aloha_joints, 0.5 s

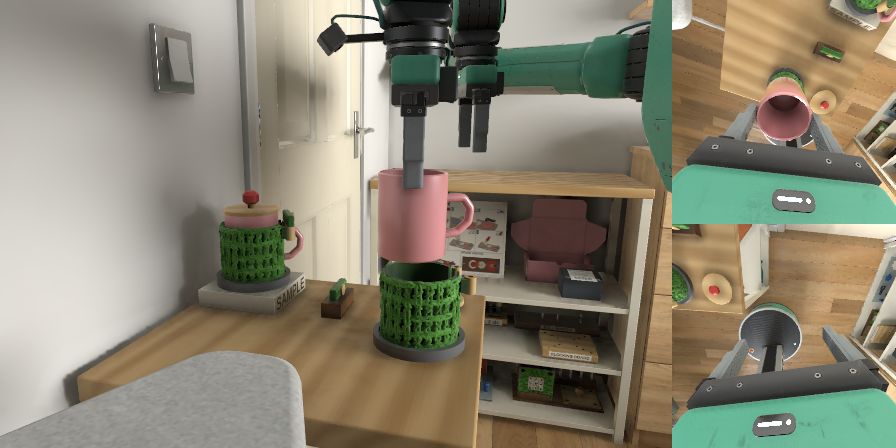R joints 92 51 -76 133 101 -100 83, 402 -190 1023, -1 -1 -100, 0 -100 1, 110. L joints 107 34 -101 109 103 -85 68, 530 112 1006, 0 1 -100, -9 -100 -1, 78. Torso joints 591. Camera 588 691 1070, 5 -98 -21, -100 -5 -1
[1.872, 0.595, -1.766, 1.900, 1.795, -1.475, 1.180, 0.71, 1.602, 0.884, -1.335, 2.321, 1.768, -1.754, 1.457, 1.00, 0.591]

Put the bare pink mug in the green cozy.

[1.859, 0.597, -1.768, 1.932, 1.785, -1.460, 1.195, 0.61, 1.602, 0.884, -1.335, 2.321, 1.767, -1.754, 1.457, 1.00, 0.591]
